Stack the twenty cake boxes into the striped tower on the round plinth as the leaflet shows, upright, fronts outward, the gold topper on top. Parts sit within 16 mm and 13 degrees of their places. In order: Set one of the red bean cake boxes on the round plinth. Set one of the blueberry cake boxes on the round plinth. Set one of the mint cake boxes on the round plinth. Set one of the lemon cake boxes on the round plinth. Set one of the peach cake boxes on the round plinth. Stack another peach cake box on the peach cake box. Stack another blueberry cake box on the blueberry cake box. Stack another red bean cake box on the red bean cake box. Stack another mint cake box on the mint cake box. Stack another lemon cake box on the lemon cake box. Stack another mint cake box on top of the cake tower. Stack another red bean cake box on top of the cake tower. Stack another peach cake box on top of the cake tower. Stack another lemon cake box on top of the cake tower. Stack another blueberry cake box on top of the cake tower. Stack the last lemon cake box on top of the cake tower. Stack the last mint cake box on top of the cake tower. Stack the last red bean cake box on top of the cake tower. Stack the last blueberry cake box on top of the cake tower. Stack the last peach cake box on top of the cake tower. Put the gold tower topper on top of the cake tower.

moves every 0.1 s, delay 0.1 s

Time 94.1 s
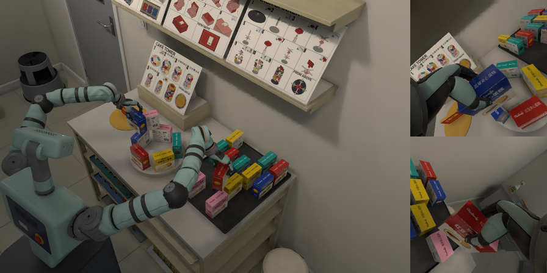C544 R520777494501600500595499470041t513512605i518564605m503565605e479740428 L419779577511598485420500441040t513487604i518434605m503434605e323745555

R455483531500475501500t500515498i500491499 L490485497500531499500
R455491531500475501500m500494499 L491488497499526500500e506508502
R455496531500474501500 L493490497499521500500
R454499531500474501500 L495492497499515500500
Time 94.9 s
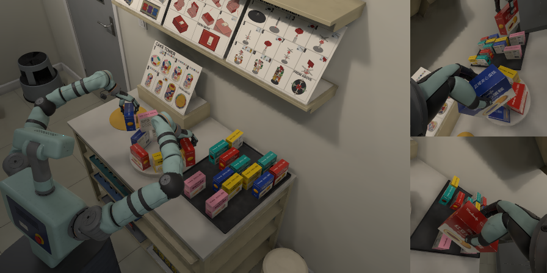C544 R481772522501600499589500546041t513511605i518564605m503565605e476738438 L414773576503598481401500486040t513487604i518434605m503434605e324750556

R454500531500474501500
R455500531501474501500
R455499531501474501500
R455500531501475501500t501514498i500492499 Lt500483497
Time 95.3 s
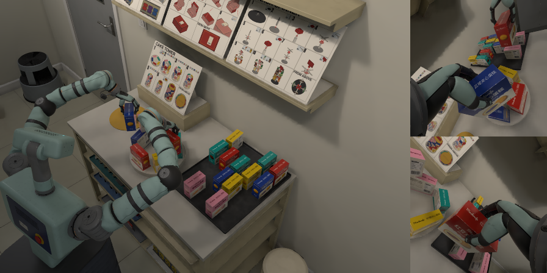C544 R461772535501600499565500576041t513511605i518564605m503565605e473740448 L414773576503598481401500486040t513487604i518434605m503434605e324750556

R455500531501475501500
R459500528501477500500
R465500524501480500500
R471500519501483501500
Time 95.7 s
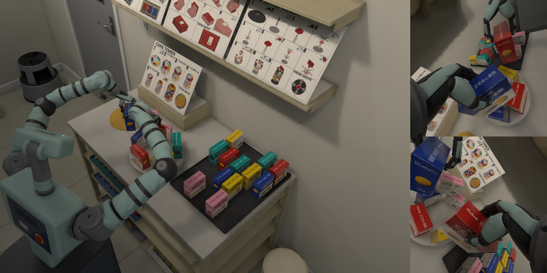C544 R444773548501600499535500593041t513511605i518565605m503565605e468744460 L414773576503598481401500486040t513487604i518434605m503434605e324750556

R477500514501487501500
R484500509500491501500
R490499506500494501500
R495499502
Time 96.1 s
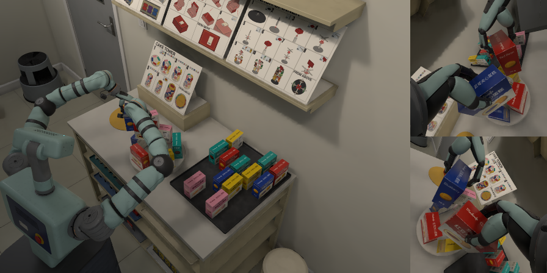C544 R436773553500600499521501598041t513511605i518565605m503565605e464746465 L414773576503598481401500486040t513487604i518434605m503434605e324750556

hold
R500498498501500500500
hold
hold
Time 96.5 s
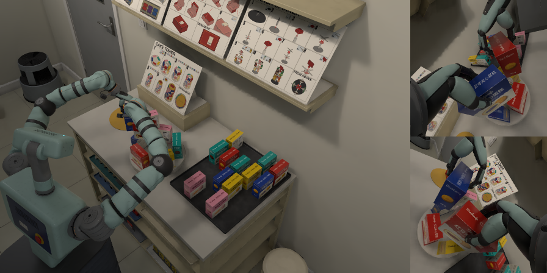C544 R436773553500600500520500598041t513511605i518565605m503565605e465746465 L414773576503598481401500486040t513487604i518434605m503434605e324750556

hold
L500498498
R501499498
L500498498
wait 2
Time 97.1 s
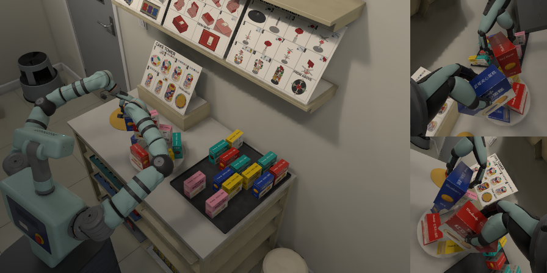C544 R436773553500600500520500598041t513511605i518565605m503565605e465746465 L415773576503598481401500486040t513487604i518434605m503434605e324750556

R499498498
R499502498 L500502498500501500500
R499508497501501500500 L501508497500502500500
R500519497 L502519497500503500500
R500532497 L501532498
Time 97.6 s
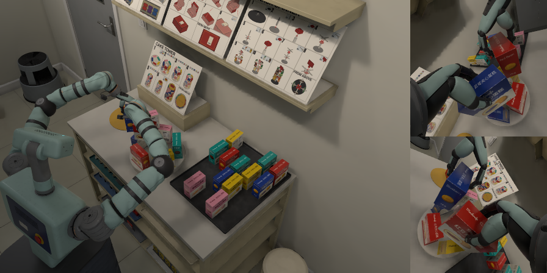C544 R436776552500600501521499598041t513511605i518565605m503565605e466749464 L415776576503598481401500488040t513487604i518434605m503434605e325752557

R500539498 L500538498
R499539499 L499538499
R499534499 L499533499
R499528498 L499527498e500513502
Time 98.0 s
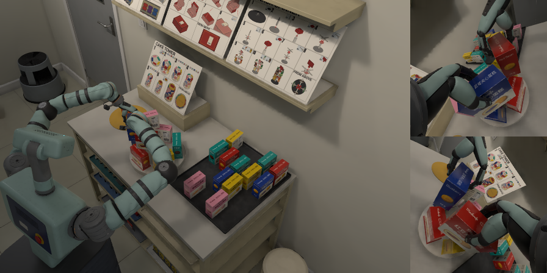C544 R436793552500600501521499598041t513511605i518565605m503565605e469757464 L415793576502598481401500489040t513487604i518434605m503434605e322761559

R499521497 L499521497
R500515498 L499514498
R500508499 L500509499t501484497i499509498m501507498
R500504499 L500504499
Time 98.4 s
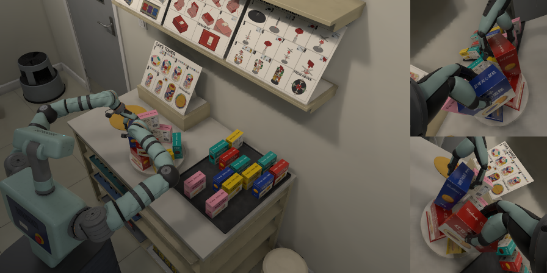C544 R436802552500600501521499598041t513511605i518565605m503565605e470761464 L415802576502598481401500489040t513487604i518434605m503434605e321764559

R500501498t500507499i499496499m500497499 L500500498t500492499i499505499m500503499
R500500498t501500500i500499500m500499500 L499499498t500499500i501500500m499500500
Rt500499500i500501500m500501500 L499499498t500501500i501499500m499499500
Rt500499500i500502500m500502500 Lt500501500i501498500m500498500
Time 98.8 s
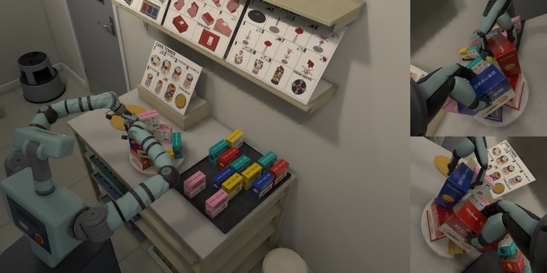C544 R436804552500600501521499598043t513510604i518565605m503565605e470762464 L415803575502598481401500489043t512488605i518433605m503433605e321765559

Rt500499500i500502500m500503500 Lt500501500i500498500m500498500
Rt500498500i500503500m500503500 Lt500502500i500497500m500497500
Rt500492500i500509500m500508500 Lt500509499i500492500m500492500
Rm500508500 Lt500508500i500493500m500493500
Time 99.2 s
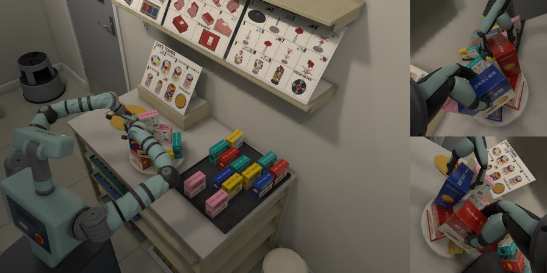C544 R436804552500600501521499598048t513508605i518568605m503569605e470762464 L415803575502598481401500489047t512490605i518430605m503430605e321765559

R499497499t500496500 L500497499t500506500
R499493499 L500493499t500502500
R500484499 L499484499
R500476498 L499476498
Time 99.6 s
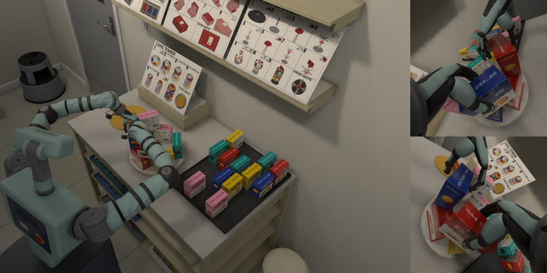C544 R436802552500600501521499598060t513503605i518576605m503576605e470761465 L415802576502598481401500489060t512497604i518424605m503424605e322763559

R499474498 L499475498
R499476498 L500477498
R500482499 L500484499
R500489499 L500490499
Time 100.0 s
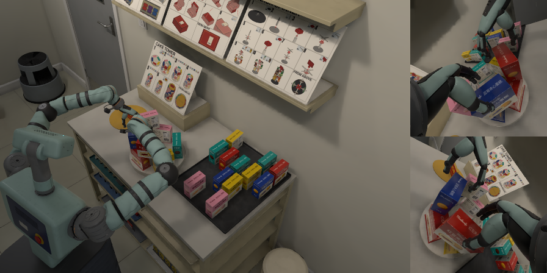C544 R436792552500600501521499598060t513503605i518576605m503576605e469756464 L415792575502598481401500489061t512497604i518424605m503424605e323759559

R500495499
hold
hold
hold
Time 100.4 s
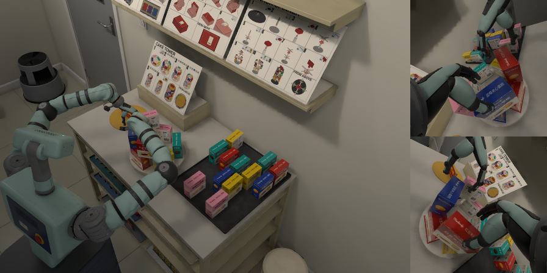C544 R436791552500600501521499598060t513503605i518576605m503576605e469755464 L415791576502598481401500489061t512497604i518424605m503424605e323759559

B501500504
B503501513
B506502526
B510504539
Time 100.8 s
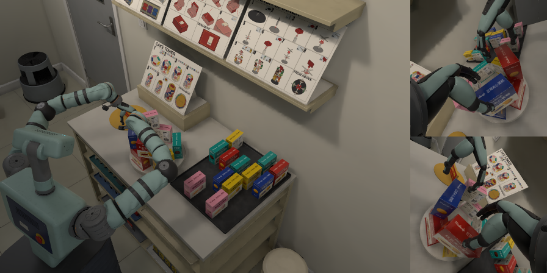C544 R433790555500600501518499598060t513503605i518576605m503576605e468755467 L412790578503598481401500487061t512497604i518424605m503424605e321759559

L498499501 B512505550
L498499501500500500500 B514505559
R498498499 B516506566
B517507571
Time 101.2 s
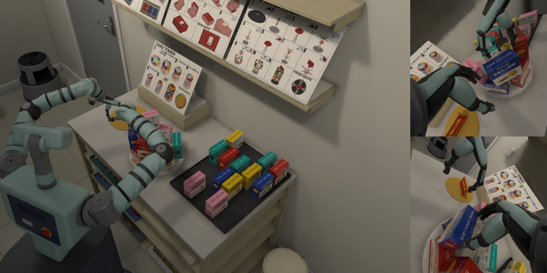C544 R410791576500600501500499600060t513503605i518576605m503576605e461755497 L385791594506598482405500468061t512497604i518424605m503424605e298759557

B518507573
B518507574
B517507572
B516506567
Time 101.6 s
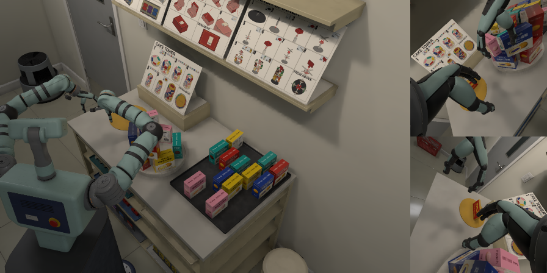C544 R382791592500600501480499598060t513503605i518576605m503576605e450755521 L354791605509598484413500450061t512497604i518424605m503424605e279759553

B514505559
B512505550
B509504539
B506502527
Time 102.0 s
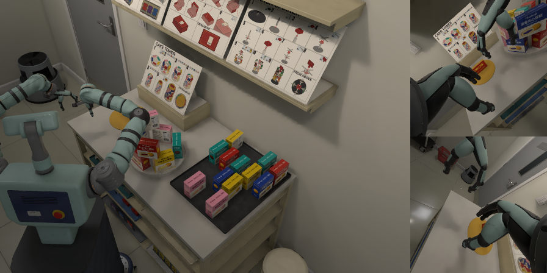C544 R354791601500600501462499593060t513503605i518576605m503576605e431755547 L323791609513598486424500435061t512497604i518424605m503424605e257759543

B504501514
hold
hold
hold
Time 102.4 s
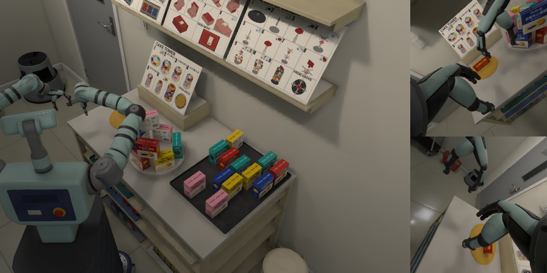C544 R350790602500600501460499592060t513503605i518576605m503576605e428755550 L320790609513598486426500433061t512497604i518424605m503424605e254759541

hold
hold
R507499497500503500500
R518499494500507501500
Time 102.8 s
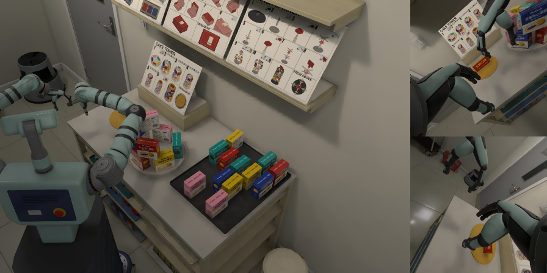C544 R351791602500600501462499592060t513503605i518576605m503576605e429755550 L320791609513598486425500433061t512497604i518424605m503424605e255759541

R533498489499513502500
R545498485499519503500
R554498483499523503500
R559498482499525503500
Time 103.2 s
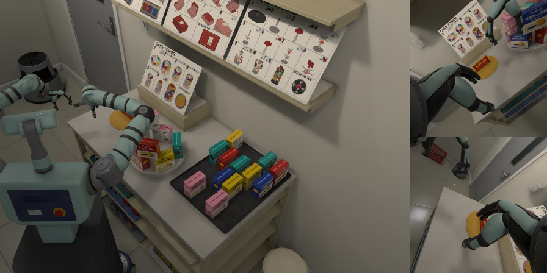C544 R370791597495600501487499599060t513503605i518576605m503576605e443752543 L320790609513598486425500433061t512497604i518424605m503424605e255759541

R560498482499525504500
R559498482499525503500
R559498481500526503500
R560498481500526503500
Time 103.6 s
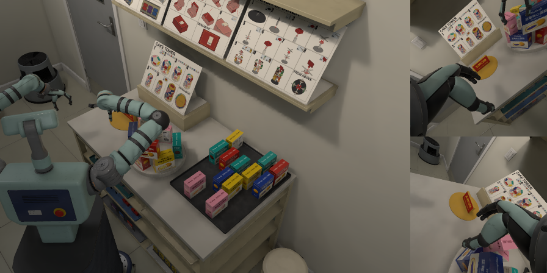C544 R396790590490599504526499597060t513503605i518576605m503576605e460748529 L320791609513598486425500433061t512497604i518424605m503424605e255759541

R560499481500526503500
R559499481501526502500
R559499481501525502500
R559499481501525502500
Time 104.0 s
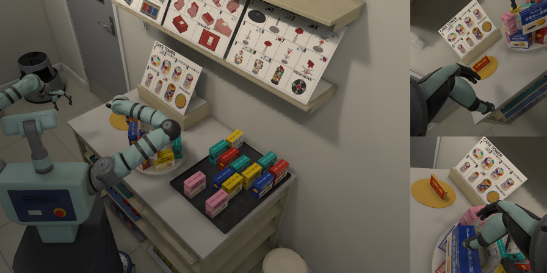C544 R422790583487599510560499580060t513503605i518576605m503576605e472747511 L320790609513598486425500433061t512497604i518424605m503424605e255759542

R559499481502526502500
R559498481503526502500
R559500481503526502500
R559503481502526501500
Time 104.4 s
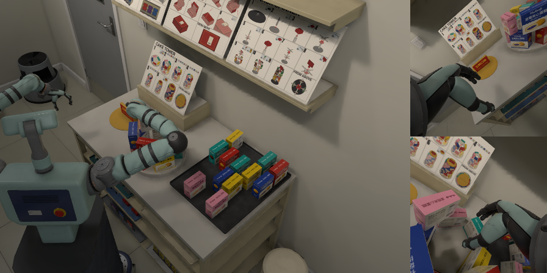C544 R445791576488598518583500555060t513503605i518576605m503576605e477748499 L320790609513598486425500433061t512497604i518424605m503424605e255759542

R558507481503526500500
R558512481503526500500
R558516481503526500500
R558517482504526500500
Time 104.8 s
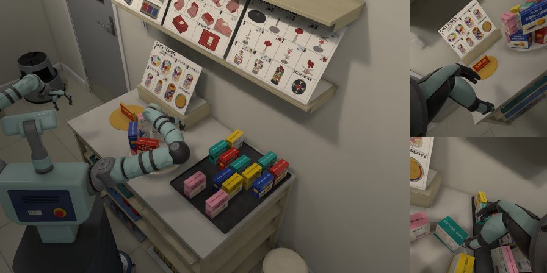C544 R474796568496596527599500515060t513503605i518576605m503576605e480749483 L320790609513598486425500433061t512497604i518424605m503424605e255759542

R558518481504526500500
R558518481503526499500
R558518481503526498500
R558518481504526498500
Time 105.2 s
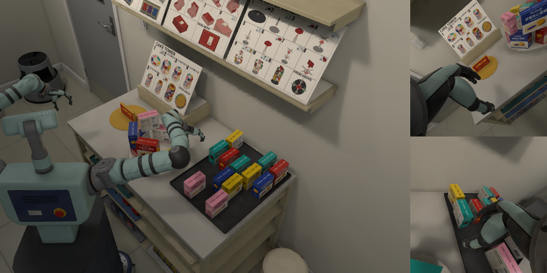C544 R500805561507595531597500476060t513503605i518576605m503576605e480750479 L320790609513598486425500433061t512497604i518424605m503424605e255759542

R557518482504525498500
R557518482503524498500
R557515482503522497500
R555513482502520497500
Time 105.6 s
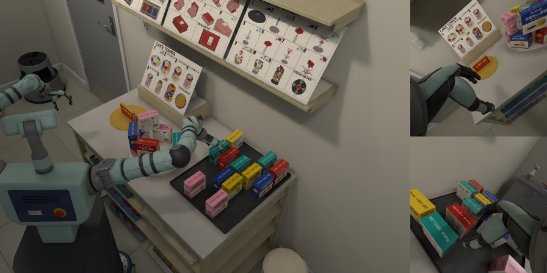C544 R526813554520593531583501444060t513503605i518576605m503576605e481751483 L320790609513598486425500433061t512497604i518424605m503424605e255759542

R550510484502516497500
R544507485502512497500
R536503488501508498500
R528501490501505499500e500507516
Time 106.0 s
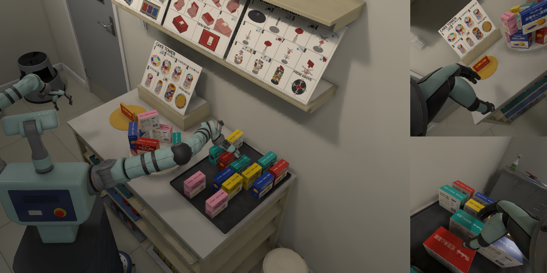C544 R546817548528592528570500429060t513503605i518576605m503576605e481755490 L320790609513598486425500433061t512497604i518424605m503424605e255759542

R519500493e499503512
R512497496
R505497497
R501498498500500499500
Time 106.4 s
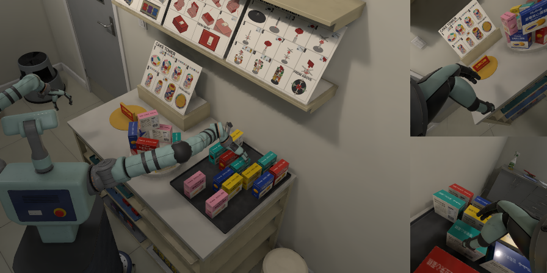C544 R552818546529592528569501428060t513503605i518576605m503576605e481756493 L320790609513598486425500433061t512497604i518424605m503424605e255759541

hold
hold
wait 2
R498498500
R497497500
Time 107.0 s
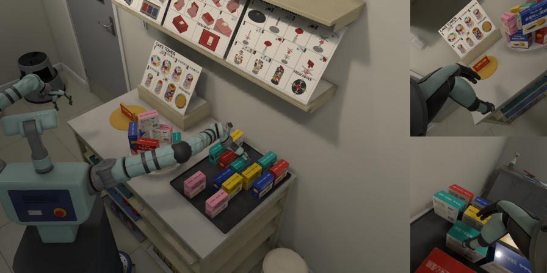C544 R552818546529591528569500428060t513503605i518576605m503576605e481756493 L320790609513598486425500433061t512497604i518424605m503424605e255759541

hold
hold
hold
R499504499
R499512499
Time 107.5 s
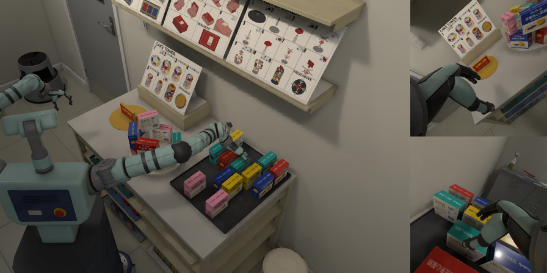C544 R552818547529591528569500428060t513503605i518576605m503576605e481756493 L320790609513598486425500433061t512497604i518424605m503424605e255759541

R499521499
R499527499t500503500i500498500m500497500
R499526498t500508500i500492500m500492500
R498520498t500512500i500489500m500488500
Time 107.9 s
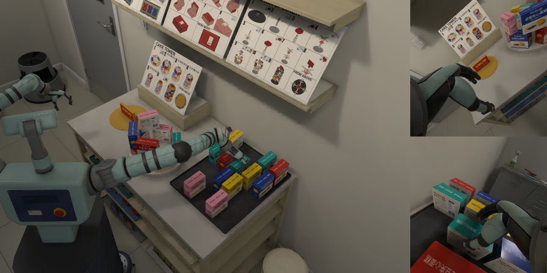C544 R552829547529591528569500428058t513504605i518575605m503575605e481760497 L320791609513598486425500433061t512497604i518424605m503424605e255759542

R498513498t500503500i500498500m500499500
R499507499500501500500t500513498i500493499m500496499
R499502499t501523495i500486498m500493498
Rt502530492i499481496m500490497
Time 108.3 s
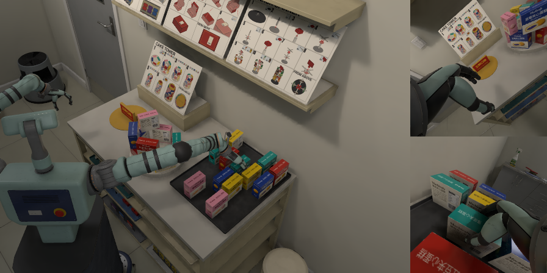C544 R552835547530591528568500427043t513513604i518567605m503568605e481762499 L320790609513598486425500433061t512497604i518424605m503424605e255759541

Rt502527493
Rt502527493i499480496m501489498
Rt502524494i500483497m501490499
R499496499t501522495i500485498m501491499
R499492499t501520496i500488498m500493499
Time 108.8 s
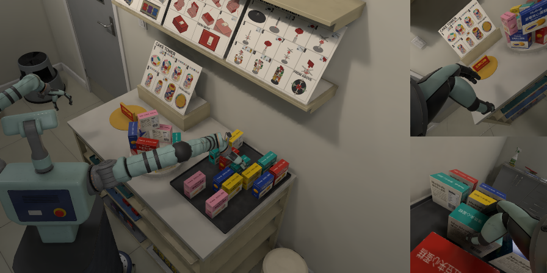C544 R552835547530591528568500427040t513514604i518566605m504566605e481762499 L320790609513598486425500433061t512497604i518424605m503424605e255759541

R499478499t501516497i500490499m500494499
R499462499t501514498i500491499m500495499
R499446498t501512498i500492499
R498436499500499500500t501511498i499493499m500496499
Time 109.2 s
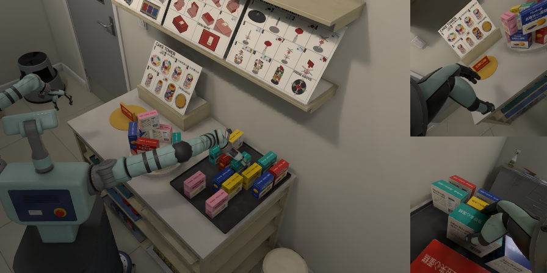C544 R552823547530591528568500427041t513513604i518566605m503567605e481757493 L320790609513598486425500433061t512497604i518424605m503424605e255759541

R494432502500497500500
R488433505500495500500t501514498i499492499m500495499
R478438511500489500500t501517497i500490498m500494498
R467444518500483499500t501519496i500488498m500493498
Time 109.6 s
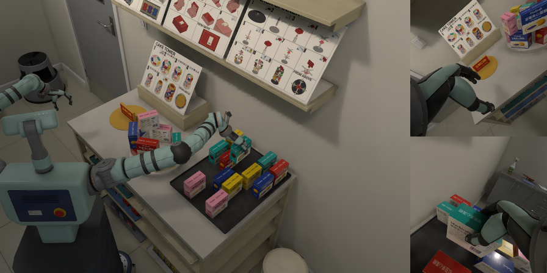C544 R548795548527592529573500432041t513513604i517566605m503567605e481751486 L320790609513598486425500433061t512497604i518424605m503424605e255759541

R458453522500480499500
R454462524500477500500m500494499
R453473526500476501500
R453482527500476501500
